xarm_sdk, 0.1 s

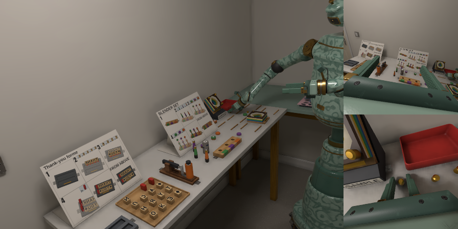R 432 -651 19, 49 -59 -64, -76 -65 1, 29. L 466 193 434, 79 -60 -7, -61 -79 -11, 110. Base. Camera 1123 1280 837, -11 -92 -37, -98 16 -12
right.set_servo_cartesian([432.3, -651.4, 18.6, 179.5, -50.0, -49.4])
right.set_gripper_position(225)
left.set_servo_cartesian([465.7, 192.9, 434.2, -121.9, -82.4, -95.6])
left.set_gripper_position(850)
base.move(0.0, 0.0, 0.0)

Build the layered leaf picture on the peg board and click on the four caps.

right.set_servo_cartesian([432.6, -651.4, 18.2, 179.5, -50.0, -49.4])
right.set_gripper_position(1)
left.set_servo_cartesian([465.7, 192.9, 434.2, -121.8, -82.4, -95.7])
base.move(-0.2, -0.2, 0.0)
